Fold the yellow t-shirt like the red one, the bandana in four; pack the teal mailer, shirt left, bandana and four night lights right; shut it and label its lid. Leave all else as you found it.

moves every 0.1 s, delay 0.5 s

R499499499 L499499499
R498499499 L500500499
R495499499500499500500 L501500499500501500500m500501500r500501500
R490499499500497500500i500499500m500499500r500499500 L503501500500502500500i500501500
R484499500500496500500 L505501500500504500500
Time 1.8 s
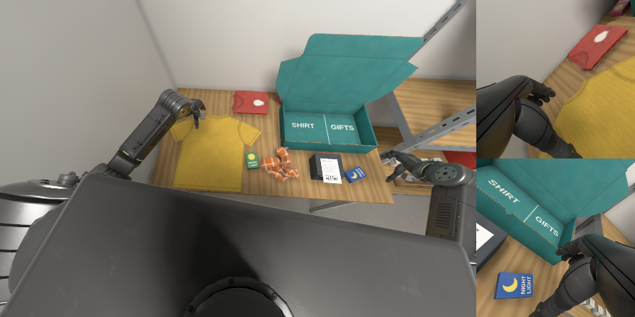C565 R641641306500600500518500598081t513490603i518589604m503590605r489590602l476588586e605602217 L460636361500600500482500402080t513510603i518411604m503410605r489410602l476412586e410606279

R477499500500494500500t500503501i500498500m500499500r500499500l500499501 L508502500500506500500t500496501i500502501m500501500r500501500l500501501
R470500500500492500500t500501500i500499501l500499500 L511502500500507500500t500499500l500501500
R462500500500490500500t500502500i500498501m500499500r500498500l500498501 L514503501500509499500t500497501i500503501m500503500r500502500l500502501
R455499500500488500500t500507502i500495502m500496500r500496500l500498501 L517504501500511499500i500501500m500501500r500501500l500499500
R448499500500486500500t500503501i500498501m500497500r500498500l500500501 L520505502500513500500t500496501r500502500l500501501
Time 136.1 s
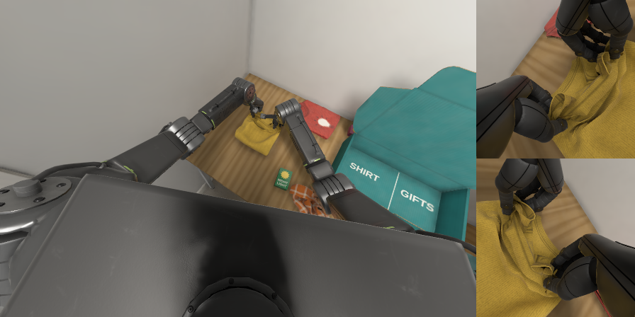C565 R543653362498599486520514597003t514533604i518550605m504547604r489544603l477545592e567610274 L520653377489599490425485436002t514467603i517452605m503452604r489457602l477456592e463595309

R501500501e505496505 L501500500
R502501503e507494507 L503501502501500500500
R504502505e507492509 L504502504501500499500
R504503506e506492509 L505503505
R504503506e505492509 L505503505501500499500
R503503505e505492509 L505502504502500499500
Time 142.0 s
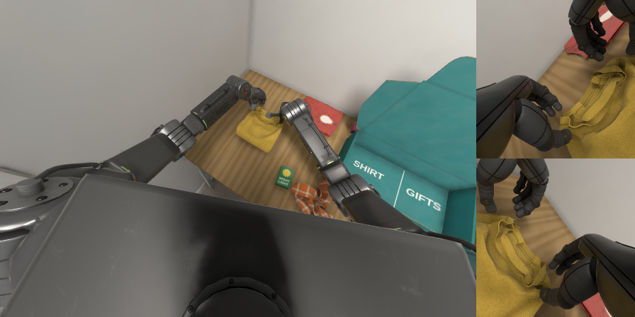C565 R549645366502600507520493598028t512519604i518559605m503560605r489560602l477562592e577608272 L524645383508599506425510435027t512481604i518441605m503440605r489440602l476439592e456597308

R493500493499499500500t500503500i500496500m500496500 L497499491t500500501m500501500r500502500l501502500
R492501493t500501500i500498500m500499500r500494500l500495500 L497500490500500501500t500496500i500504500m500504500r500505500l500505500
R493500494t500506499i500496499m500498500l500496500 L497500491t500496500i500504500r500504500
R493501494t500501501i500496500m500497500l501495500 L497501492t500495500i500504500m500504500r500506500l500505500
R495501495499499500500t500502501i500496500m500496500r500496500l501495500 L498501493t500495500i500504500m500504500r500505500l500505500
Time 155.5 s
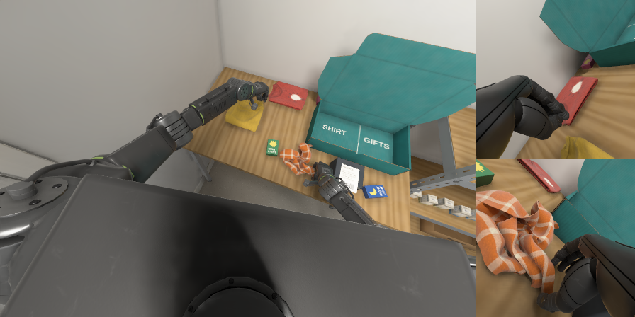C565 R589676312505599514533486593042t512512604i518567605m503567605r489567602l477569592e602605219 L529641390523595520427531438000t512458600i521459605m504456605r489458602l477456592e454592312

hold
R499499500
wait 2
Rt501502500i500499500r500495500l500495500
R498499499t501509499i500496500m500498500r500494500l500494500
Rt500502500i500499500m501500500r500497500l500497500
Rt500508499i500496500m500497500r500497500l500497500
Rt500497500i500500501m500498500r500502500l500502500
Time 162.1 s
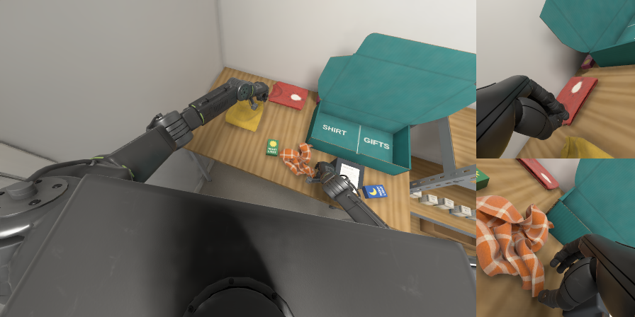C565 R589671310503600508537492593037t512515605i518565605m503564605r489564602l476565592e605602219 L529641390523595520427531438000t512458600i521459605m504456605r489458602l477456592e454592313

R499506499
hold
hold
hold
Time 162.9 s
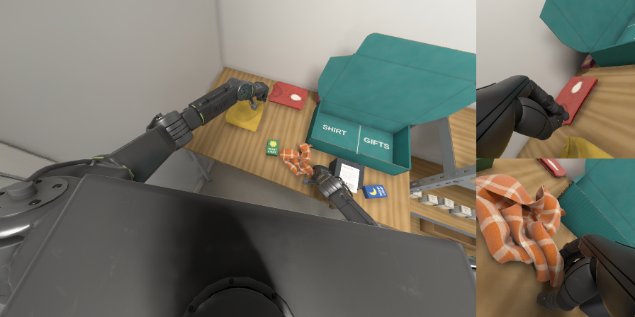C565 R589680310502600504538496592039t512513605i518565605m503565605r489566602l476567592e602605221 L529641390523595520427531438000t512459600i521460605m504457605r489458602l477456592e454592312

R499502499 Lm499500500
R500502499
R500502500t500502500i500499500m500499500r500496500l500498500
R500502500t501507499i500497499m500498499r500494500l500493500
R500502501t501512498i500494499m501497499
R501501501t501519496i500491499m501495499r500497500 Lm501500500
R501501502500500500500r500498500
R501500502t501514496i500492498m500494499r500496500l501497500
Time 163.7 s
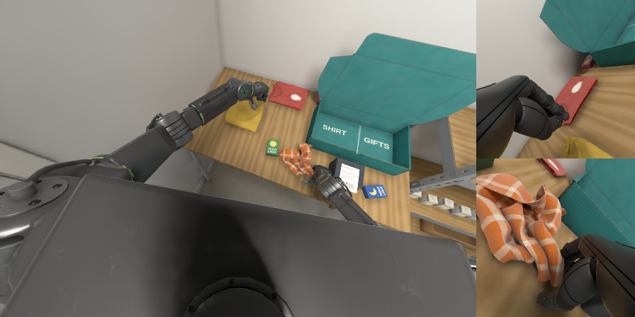C565 R589681310501600504538496592039t512513605i518565605m503565605r489566602l476567592e601606221 L530641390523595520427531438000t512459600i521460605m503457605r489458602l477456592e454592313

Rt501511497i499492498m500494499r500495500l501496500
R500500500m500494499r500495500l500495500 Lt497501500
R500500501t500505499i500496500m500496500r500496500l500496500
Rt500504499i500496500m500497500r500496500l500496499 Li501499500
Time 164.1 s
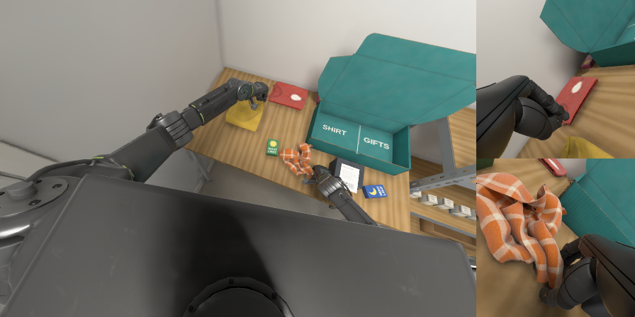C565 R590681310501600503538496592025t513523603i518559604m504562604r489560602l476561592e601606222 L530641391523595520427531438000t512459600i521460605m503457605r489458602l477456592e455592313

R500501502t500505499i500495500m500497500r500497500l500496499
Rt501506498i500495499m500496500r500497500l500497500
R501501501t501507497i500494498r500497500l500497500 Lt497501500
R501501501t501509497i500493498m500497500r500497500l500497500
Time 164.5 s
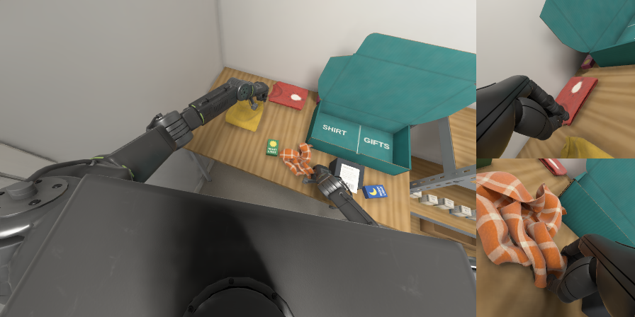C565 R590681311501600503538497592002t514538599i517550603m504554603r489555602l477557592e601606222 L530641390523595520427531438000t512459600i521460605m504457605r489458602l477456592e454592312

R501501501 Li501498501
R501501501m500497499r500498500
R501502501t501510496i500492497r500498500l500498500
R501501502m500497499
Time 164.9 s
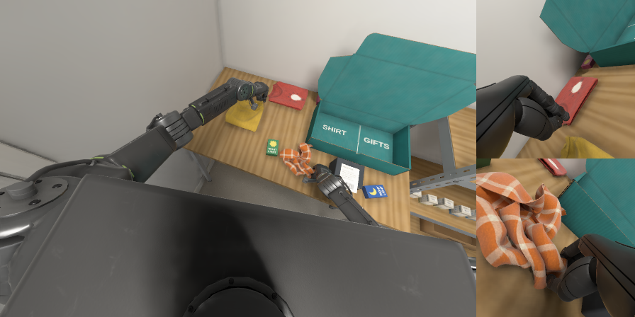C565 R590681312501600503538496592000t514537601i517549604m504551604r489551602l477552592e601606223 L530641390523595520427531438000t512459600i521461605m504457605r489458602l477456592e454592313

Li500499500
Rr500499500
Ri499491497
hold
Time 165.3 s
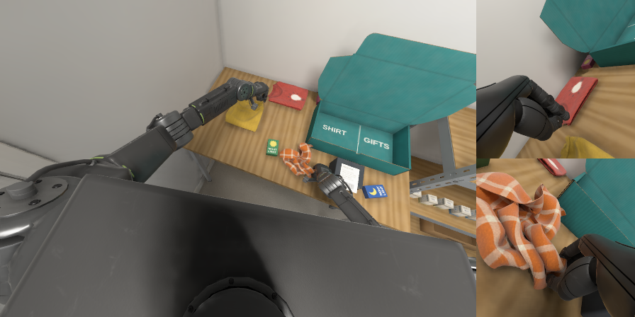C565 R591681312501600503538496592000t514538601i518549604m504548604r489548602l477549591e601606223 L530641390523595520427531438000t512459600i522460605m504457605r489458602l477456592e455592313

Rt501511495
Rm500497499
Rl500499500
hold
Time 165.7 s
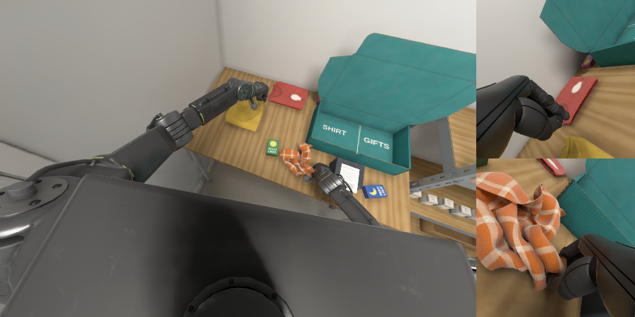C565 R591681313501600503538496592000t514537601i518549604m504548604r489545602l477547592e601606224 L530641390523595520427531438000t512459600i521460605m504457605r489458602l477456592e455592313

Ri499491497
hold
Lt496501500
R500500499r500499500
R499498500 L499499498
R499494500501500499500 L499499497499500499500
R498489501502499499500t501512495m500497499 L499499495499501498500
R497483501503499499500 L498499493498501497500t496503500i501497501m500499500r500499500l500499500
R496478502503499499500i500490497 L497499491498501496500t496506501i501495502m500498501r500497500l499497500
R494473503504499498500m500496499l500499500 L497499490497501495500t496511501i501491502m499495501r500494500l500496500
R493468504505498498500t501512495r500499500 L497500489497502494500i501491502m500496501l500496500
R492463506506498497500t501513494i499489496l500499500 L497500487496502493500t499508501i499493501m500496500r500495500l500495500
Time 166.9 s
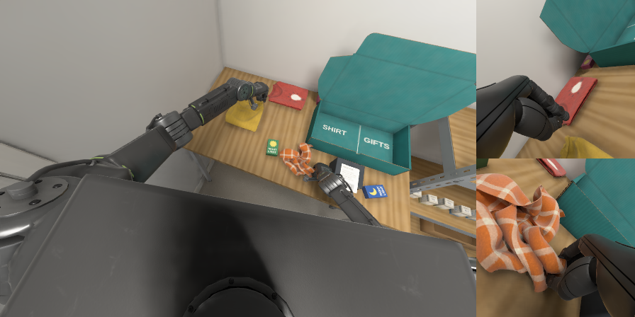C565 R591680313502600504538496593000t514537601i517549604m504547604r489544602l477546591e601606224 L529641390523595520427531438000t512459600i521460605m504457605r489458602l477456592e454592312

R492459507507497497500m500496498r500499500l500499500 L497500486496502492500t501505501m500496500r500496500l500495500
R490457509508497497500t501514494r500499500 L496500485496502492500t502503502i498498500
R490456510509496497500e509491499 L497500484495503492500t502503502m500497500r500497500l500497500
R489456511510496497500e509492501 L497500484495503492500t502501501i498499499l500498500
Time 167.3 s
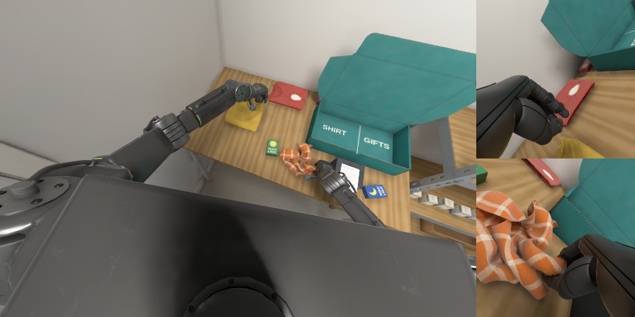C565 R590674314503600507537492593000t514537602i518549605m503547604r489544602l477546592e603605222 L529641388527595517428532438000t510464601i522455606m503455605r489455602l477454592e452594312

R488455512510496497500l500499500 L496501484495503492500l500498500
R488456513511496497500i499488496m501497499 L497500484495503491500t501501501i499498499m500498500r500498500l500498500
R488456514511496497500 L497500483495502491500t501502501l500498500
R488456514510495498500r500499500 L497500483495502491500i499498500m500498500r500498500l500498500
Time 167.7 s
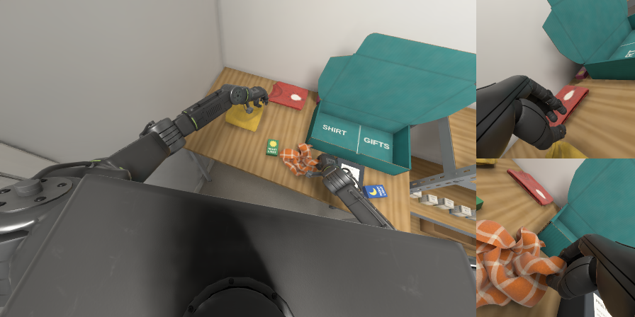C565 R587660317506599516533483593000t513538602i517549605m503545604r489543602l477545592e605602220 L529641383536592512430536439011t509473603i521448607m503449605r489449602l477448592e448596310

R488456514510495497500m500497499 L496501483495502492500
R488456514510496497500t502514493i500488495 L497501484495503492500t501502500i499498499m500498500r500498500l500498500
R488456514511496497500 L497501484495503492500t501501500i499499499m500499500r500499500l500499500
R488456514511496498500e504498513 L497500484495503491500t501503501i500497500m500497500r500497500l500497500
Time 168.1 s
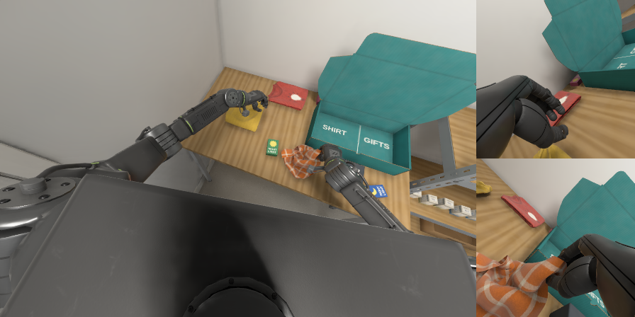C565 R583645322509596528528471592000t513538602i517549605m504545604r489543602l477544592e608600221 L528641378545589505431539439014t511474604i519447606m503447605r489447602l477445592e445599307

R488456513510495498500e505496514 L497500484495503491500t500501500i500498500m500498500r500498500l500498500
R489456513510495498500e506495515 L497500484495503492500t500503500i500497500m500497500r500497500l500497500
R489456513510495498500 L497501484496502492500t500501500i500499500m500499500r500499500l500499500
R490455513510494499500 L497501484495502492500t500503500i500497500m500497500r500497500l500497500
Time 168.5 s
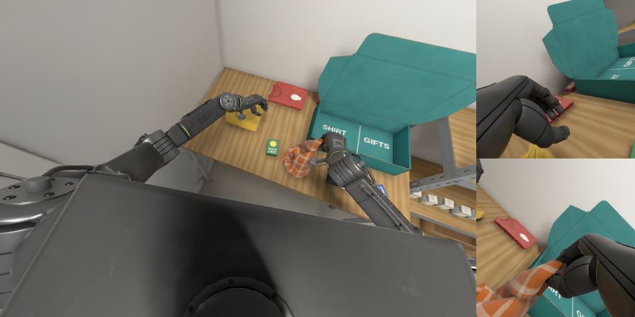C565 R580630327510592539522460589000t513538602i517548605m504545604r489542602l477544592e609599223 L528642372553585499433541438018t512476604i518445605m503445605r489445602l477443592e442602304

R489455513510494499500 L497501484495502491500t500501500i500499500m500499500r500499500l500499500
R490456512510494499500 L497501484495503491500t500503500i500497500m500497500r500497500l500497500
R489457512510495499500 L497501484495503492500t500501500i500499500m500499500r500499500l500499500
R490459511510495499500 L497500485496503492500t500503500i500497500m500498500r500498500l500497500
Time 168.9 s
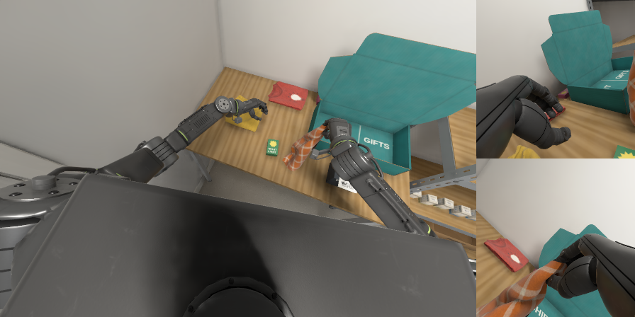C565 R576615332510586550516449585000t513538602i517548605m504545604r489542602l477544592e610598227 L528642367561579492435544438023t512479604i518443605m503442605r489442602l477440592e441605300

R491461511509495499500 L498500486496502493500t500501500i500499500m500499500l500499500
R492466509508496499500 L498500488497502493500t500503500i500498500m500498500r500498500l500498500
R493470508507496499500 L498500489497502494500t500501500m500499500l500499500
R494476506506497499500e502495513 L498500491497501495500t500502500m500498500r500498500l500498500
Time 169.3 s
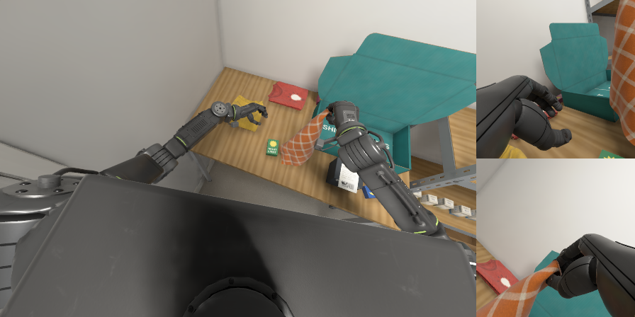C565 R573600337507580560510440579000t513538602i517548605m504545604r489542602l477544592e611597233 L527642362568572487438547437028t512481604i518440605m503440605r489440602l477438592e440608296

R495480505 L498500492498501497500i500499500m500499500l500499500
R496485503503498500500 L499500494498501498500
R497489502 L499500496499501498500
R498494500502499500500 L499500497
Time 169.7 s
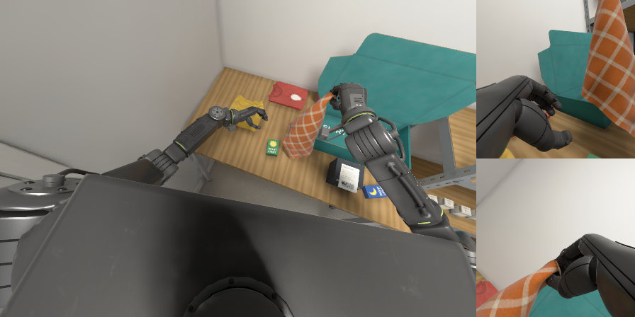C565 R570588341505574568506432573000t513538602i517548605m504545604r489542602l477544592e612596238 L527642358574565482440549437032t512483604i518438605m503438605r489438602l477436592e440611292

hold
R499499499
hold
hold
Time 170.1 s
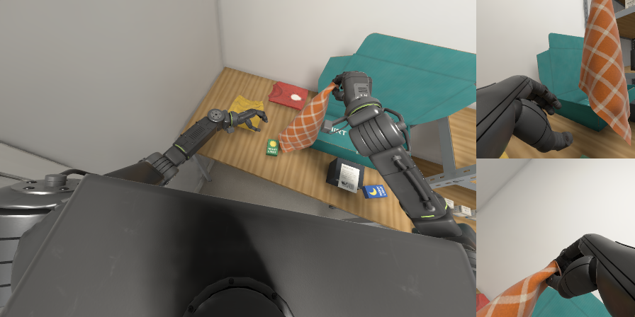C565 R569581343503571571503429570000t513538602i517548605m504545604r489542602l477544592e612595242 L526642355576562479442550436034t512484604i518437605m503437605r489436602l477435592e440612290

hold
hold
hold
hold
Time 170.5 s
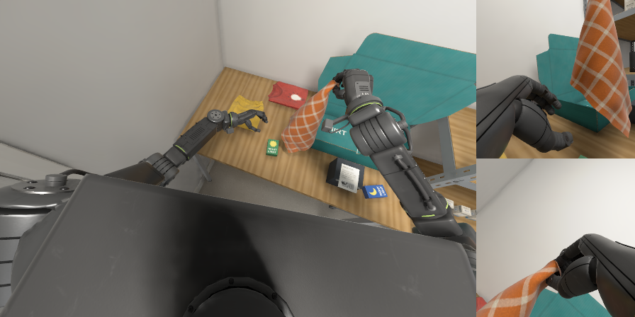C565 R568580344503570572503428570000t513538602i517548605m504545604r489542602l477544592e613595242 L526643355576561479442550436034t512484604i518437605m503437605r489436602l477435592e441612290

hold
hold
hold
hold
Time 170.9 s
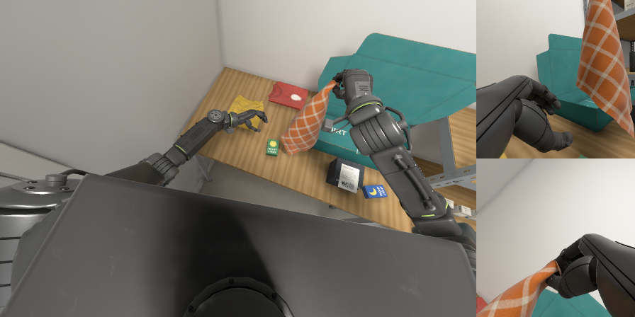C565 R568580344503570572503428570000t513538602i517548605m504545604r489542602l477544592e612595243 L526643355576561479442550436034t512484604i518437605m503437605r489436602l477435592e441612290

hold
hold
hold
hold
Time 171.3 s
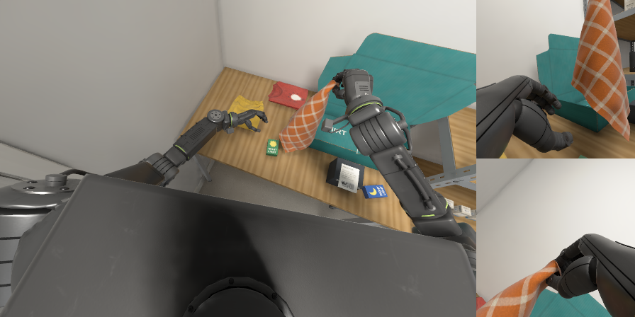C565 R568580344503570572503428570000t513538602i517548605m504545604r489542602l477544592e612595243 L526643355576561479442550436034t512484604i518437605m503437605r489436602l477435592e441612290

hold
hold
hold
hold
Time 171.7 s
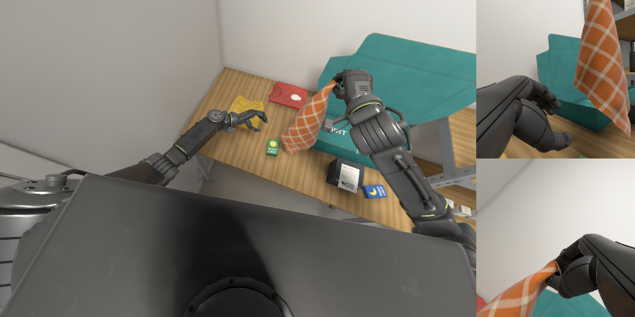C565 R568580344503570572503428570000t513538602i517548605m504545604r489542602l477544592e612595243 L526643355576561479442550436034t512484604i518437605m503437605r489436602l477435592e441612290

hold
hold
hold
hold
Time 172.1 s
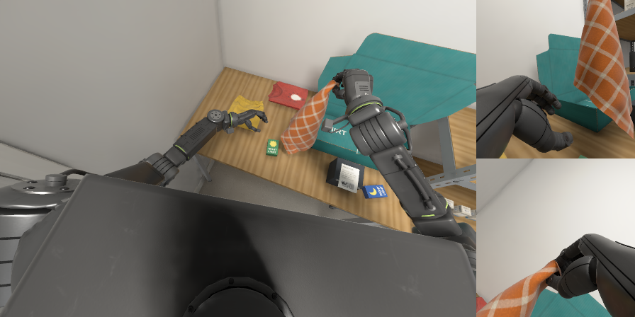C565 R568580344503570572503428570000t513538602i517548605m504545604r489542602l477544591e612595243 L526643355576561479442550436034t512484604i518437605m503437605r489436602l477435592e441612290

hold
hold
hold
hold
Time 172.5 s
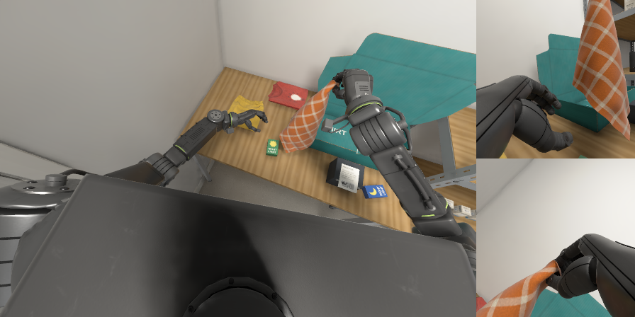C565 R568580344503570572503428570000t513538602i517548605m504545604r489542602l477544592e612595243 L526643355576561479442550436034t512484604i518437605m503437605r489436602l477435592e441612290

hold
hold
hold
hold
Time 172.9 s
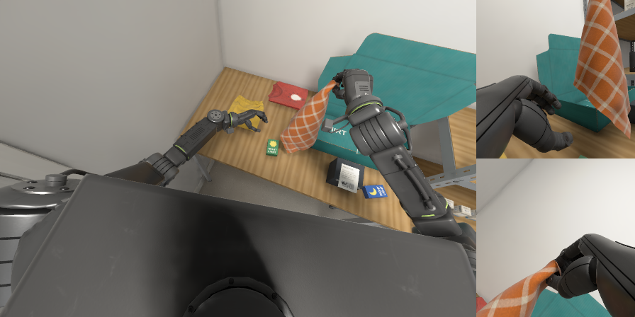C565 R568580344503570572503428570000t513538602i517548605m504545604r489542602l477544592e612595243 L526643355576561479442550436034t512484604i518437605m503437605r489436602l477435592e441612290

hold
hold
hold
hold
